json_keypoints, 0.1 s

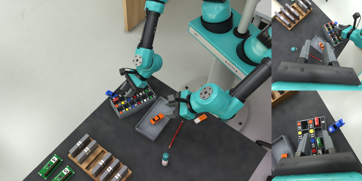R 733 -12 100, 71 -6 -70, -10 -100 -1, 33. L 719 270 317, 49 -54 -68, -67 -74 11, 33. Camera 1121 681 1332, -29 -46 -84, -82 57 -3
{"right": {"points": [647.8, -4.9, 184.5, 735.4, 14.3, 100.4, 730.2, -38.9, 99.9]}, "left": {"points": [660.0, 335.5, 399.0, 700.7, 250.5, 320.1, 736.5, 289.8, 314.3]}}

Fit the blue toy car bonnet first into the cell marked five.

{"right": {"points": [648.9, -13.8, 210.1, 736.9, 10.1, 127.6, 732.3, -43.1, 124.6]}, "left": {"points": [660.1, 335.5, 399.0, 700.8, 250.6, 320.0, 736.5, 289.9, 314.2]}}
